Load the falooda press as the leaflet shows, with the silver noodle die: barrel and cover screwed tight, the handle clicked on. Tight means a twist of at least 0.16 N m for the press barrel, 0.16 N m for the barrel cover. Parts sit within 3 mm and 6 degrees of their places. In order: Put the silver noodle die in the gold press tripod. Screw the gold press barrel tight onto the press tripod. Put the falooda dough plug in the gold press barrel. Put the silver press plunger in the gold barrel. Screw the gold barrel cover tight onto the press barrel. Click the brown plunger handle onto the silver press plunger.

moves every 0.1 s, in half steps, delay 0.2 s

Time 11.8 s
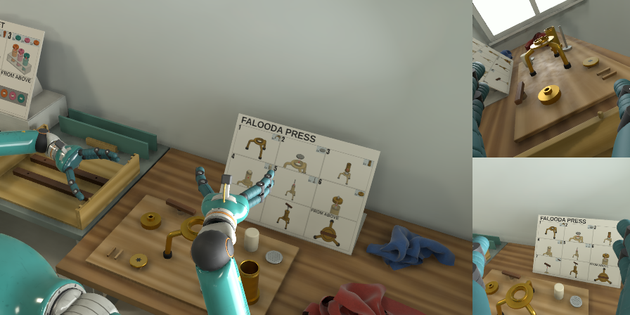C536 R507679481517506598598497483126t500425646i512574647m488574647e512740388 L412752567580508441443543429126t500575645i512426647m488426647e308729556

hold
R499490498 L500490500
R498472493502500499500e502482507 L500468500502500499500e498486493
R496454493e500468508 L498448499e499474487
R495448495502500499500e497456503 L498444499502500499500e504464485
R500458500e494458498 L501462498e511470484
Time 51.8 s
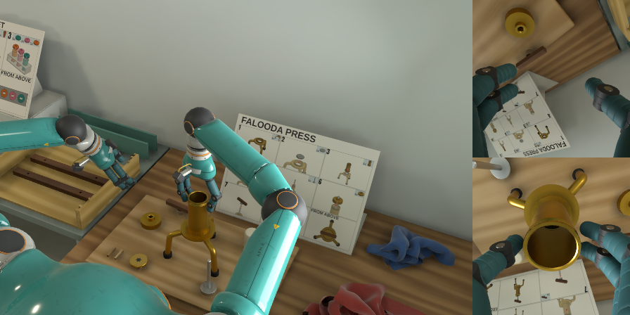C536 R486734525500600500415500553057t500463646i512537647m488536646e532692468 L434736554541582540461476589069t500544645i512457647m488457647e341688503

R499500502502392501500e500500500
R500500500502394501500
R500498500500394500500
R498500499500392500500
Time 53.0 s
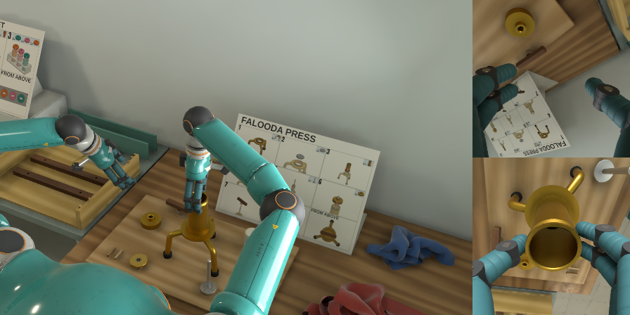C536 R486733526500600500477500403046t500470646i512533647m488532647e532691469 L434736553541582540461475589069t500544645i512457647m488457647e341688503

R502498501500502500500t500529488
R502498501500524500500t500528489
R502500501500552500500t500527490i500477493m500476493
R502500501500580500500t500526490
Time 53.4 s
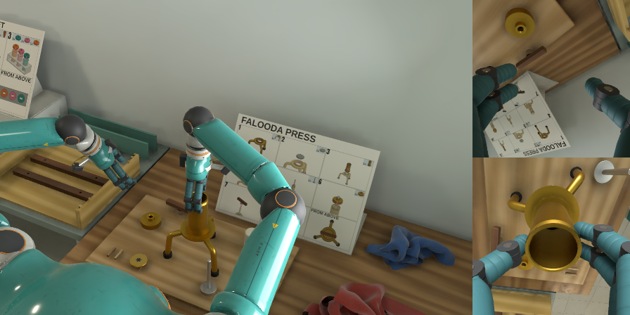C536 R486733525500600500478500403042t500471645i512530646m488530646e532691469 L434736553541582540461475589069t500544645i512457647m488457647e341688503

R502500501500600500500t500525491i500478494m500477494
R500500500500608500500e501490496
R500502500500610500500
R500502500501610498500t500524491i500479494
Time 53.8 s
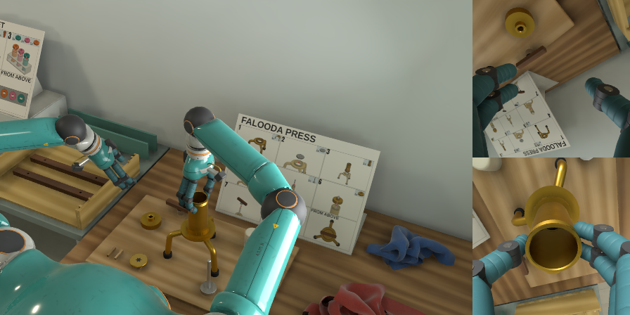C536 R486733525499600500429500429042t500471645i512530646m488530646e532691468 L434735553541582541461475589069t500544645i512457647m488457647e341688503

R499502502498610499500t500524492m500478494
R499502502498610499500e498490499
R499502502500608500500m500479494
R499502502500608500500
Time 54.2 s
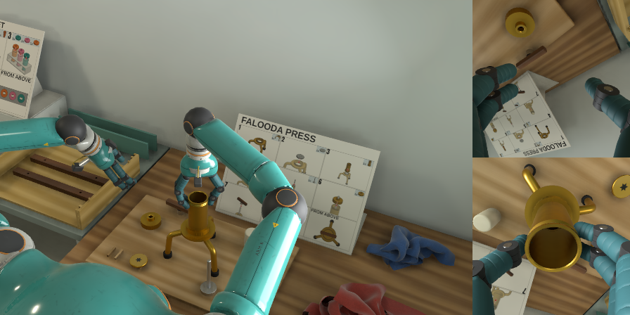C536 R486734525500600500400500504042t500471645i512530646m488530647e532690468 L434736553541582540461475589069t500544645i512457647m488457647e341688503

R499502502500610500500e499490498
R499502502500610500500
R499502502500610500500t500524492i500481495
R499502504498612499500
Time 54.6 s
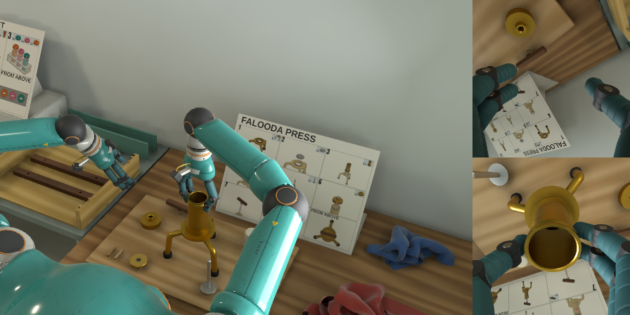C536 R486734525499600500435499576042t500470645i512529646m488529646e533687467 L434735553541582541461475589069t500544645i512457647m488457647e341688503

R501502504498608499500e496486499
R501502502500592500500
R501502502500576500500t500524492i500482495m500481495
R501502502500560500500
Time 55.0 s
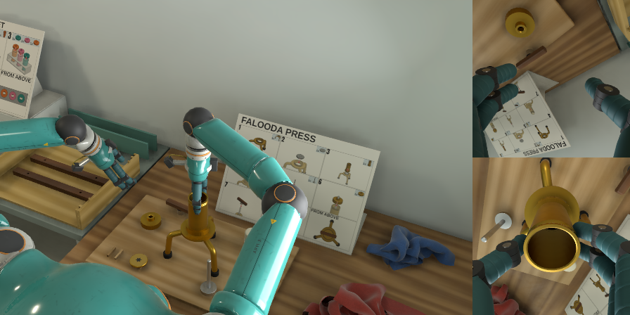C536 R486734525499600500512500599042t500470645i512529646m488529646e532685467 L434736553541582540461475589069t500544645i512457647m488457647e341688503

R501502502500546500500
R501502502500536500500
R501502502498530499500
R501502502498526499500
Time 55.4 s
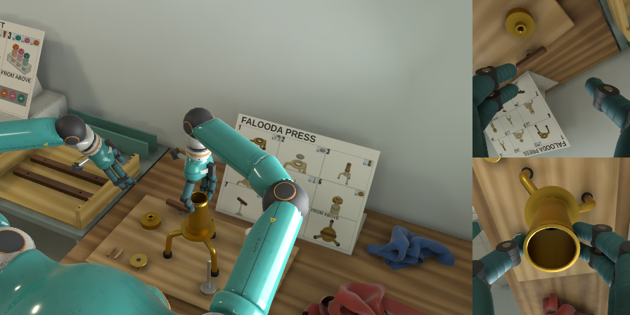C536 R486734525499600501555500583042t500470645i512529646m488529646e532684467 L434735553541582541461475589069t500544645i512457647m488457647e341688503

R501502502500520500500
R501502502500512500500
hold
hold
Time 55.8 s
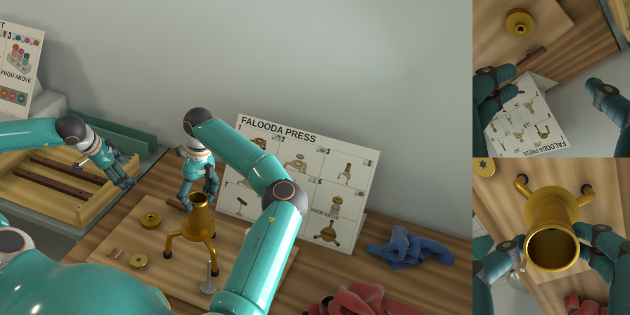C536 R486734525499600500570500571042t500470645i512528646m488529646e532684467 L434736553541582540461475589069t500544645i512457647m488457647e341688503

Rt500519495i500487497m500486497
Rt500506498i500495499m500495499
R501502502500502500500t500499500i500501500m500501500
Rt500498500i500502500m500502500
Rt500498500i500504500m500504500
R500500500t500497500i500505500m500504500
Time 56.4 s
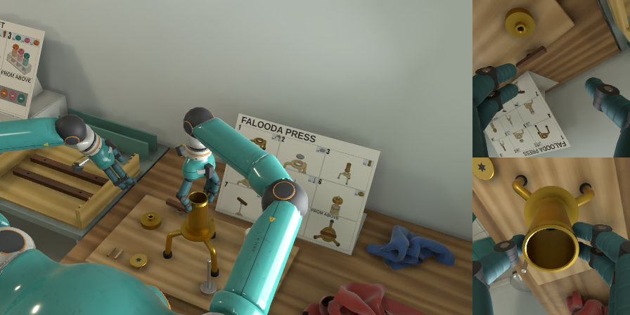C536 R486734525499600500572500570045t500467646i512529646m488529646e532684467 L434736553541582540461475589069t500544645i512457647m488457647e341688503

R500492500502502499500t500492500i500509500m500509500
R500482500504504499500
R501470498506510500500t500496500e503474488
R504460499510516501500
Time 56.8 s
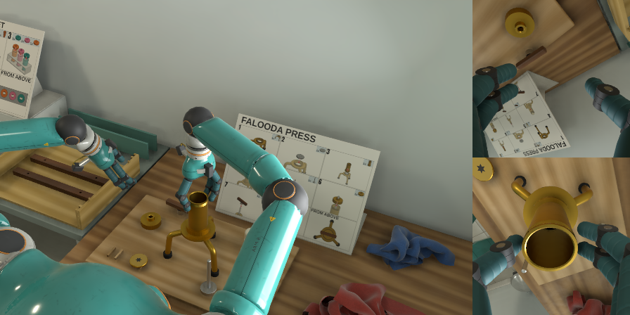C536 R486733525500600501573499569057t500461646i512536646m488536647e532684467 L434736554541582540461475589069t500544645i512457647m488457647e341688503

R516456502515522500500
R530462504518526501500t500503500i500498500m500498500
R546472507520530502500t500505500i500496500m500496500
R559486511522534502500t500502500i500498500m500498500
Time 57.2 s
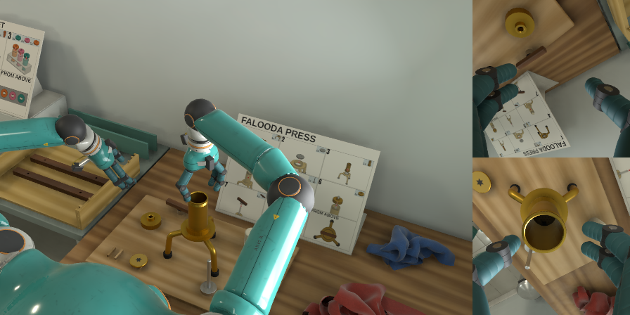C536 R488724526501599510581493558063t500459646i512539646m488539646e534678463 L434736553541582540461475589069t500544645i512457647m488457647e341688503

R573508512522534504500t500507499i500495500m500495500
R583526515524534505500t500499500i500501500m500501500
R583544515523534507500t500499500i500501500m500501500
R577554513524532509500
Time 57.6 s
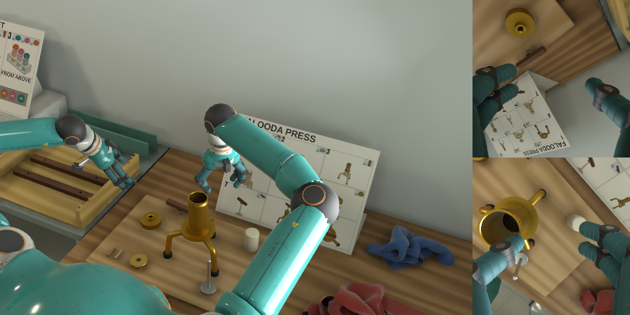C536 R503723528503596527593488534054t500465645i512535646m488535647e545676456 L434736553541582540461475589069t500544645i512457647m488457647e341688503

R563566512524532509500e552532463
R550576508524532509500e542534468
R534580505523530508500e533540478
R522578504520526510500e527542485
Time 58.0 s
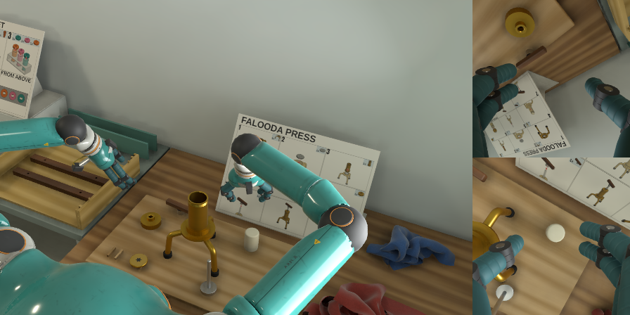C536 R518735532506590543599490507057t500463645i512537646m488537646e558683447 L434736553541582540461475589069t500544645i512457647m488457647e341688503

R510570501516520509500e519540491
R504554499514516508500e512534493
R500536500511512505500e507522496
R498526499505506504500
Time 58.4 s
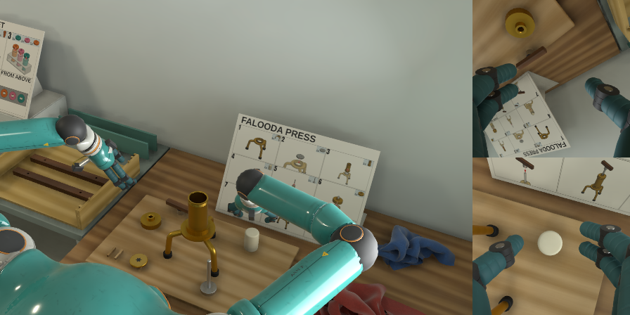C536 R523751533509584554599497489057t500463645i512537646m488537646e564692444 L434735554541582540461475589069t500544645i512457647m488457647e341688503

R498514499501502502500
hold
hold
hold
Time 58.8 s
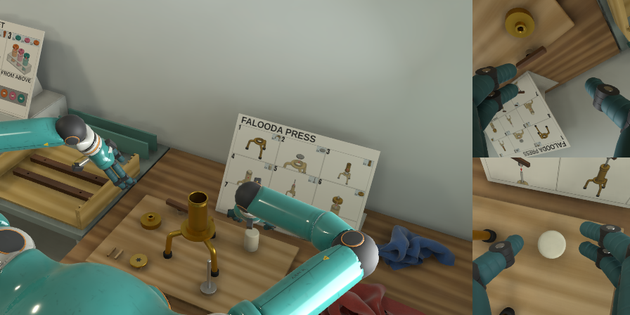C536 R522756533509582557599500484057t500463645i512537646m488537646e565696443 L434736554541582540461475589069t500544645i512457647m488457647e341688503

R500506500
R500512500
R500522500
R499528502t500504500i500496500m500496500
R498534501t500503500i500498500m500498500
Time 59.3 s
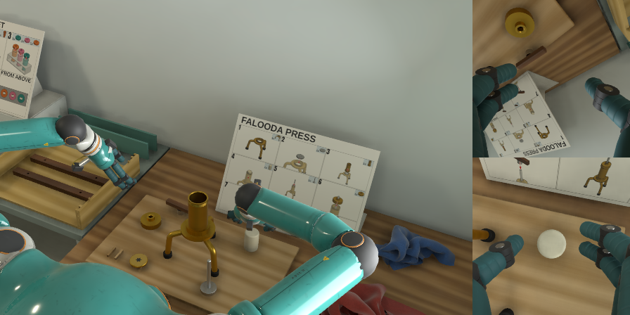C536 R522757533509582557599500484057t500463645i512537646m488537646e565696444 L434736554541582540461475589069t500544645i512457647m488457647e341688503

R498534499t500507499i500495499m500495499
R500532500t500501500i500499500m500499500
R500524500t500505500i500496500m500496500
R500516500t500503501i500498501
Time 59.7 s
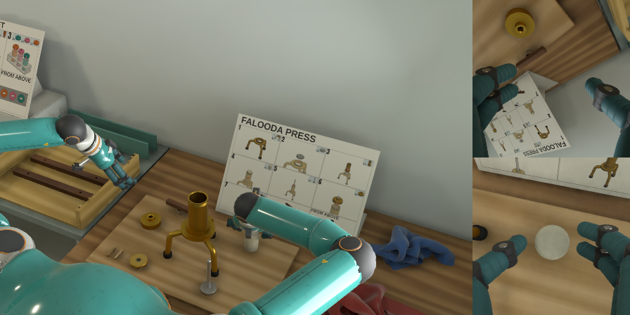C536 R522765533509582557599500484049t500467645i512533646m488534646e565701445 L434736554541582540461475589069t500544645i512457647m488457647e341688503

R500510500t500505500i500496500m500496500
Rt500505500i500495500m500495500e498496501
Rt500505500i500495500
Rt500505500i500495500m500496500
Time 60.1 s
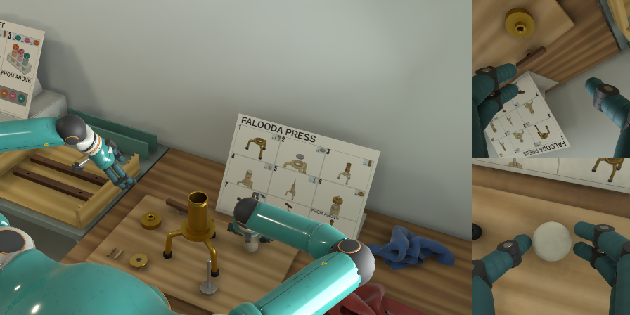C536 R522768533509582557599500484042t500471646i512530647m488530646e565703445 L434736554541582540461475589069t500544645i512457647m488457647e341688503

Rt500505500i500495500m500496500
Rt500501500i500495500m500496500
Rt500503499i500499500m500499500
Rt500507498i500497499m500497499
Rt500512496i500494498m500494498
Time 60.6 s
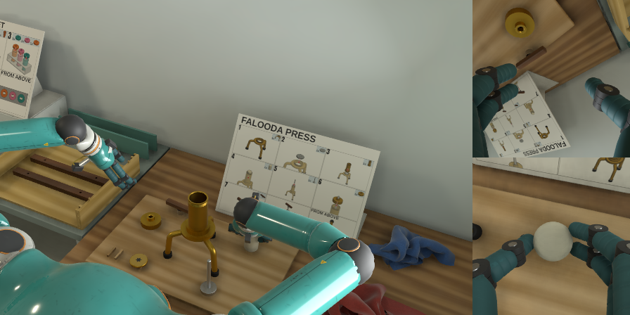C536 R522768533509582557599500484033t500475646i512525647m488526647e565702445 L434736554541582540461475589069t500544645i512457647m488457647e341688503

Rt500512496i500492498m500492498
Ri500491498m500491498
hold
hold
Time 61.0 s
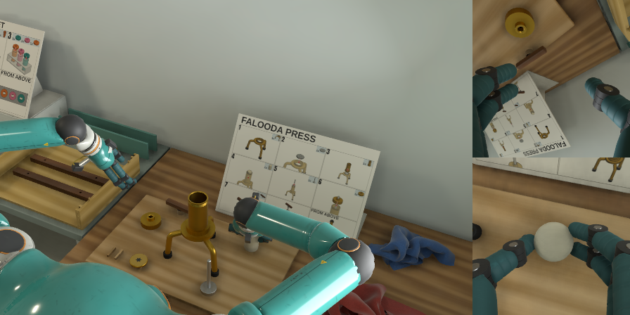C536 R522768533509582557599500484031t500477645i512525647m488526646e565702445 L434736554541582540461475589069t500544645i512457647m488457647e341688503

R500492500
R500484500502498501500
R500468500502496501500
R501454498500494500500
R498436493498492499500
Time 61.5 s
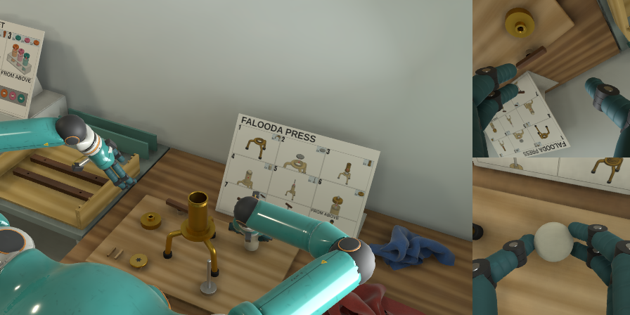C536 R522766533509582557599500485031t500477645i512525647m488526646e565701445 L434736554541582540461475589069t500544645i512457647m488457647e341688503

R495426488498490499500e505454483
R490416483500488500500e507448477
R488408476500486500500
R482410470498486499500
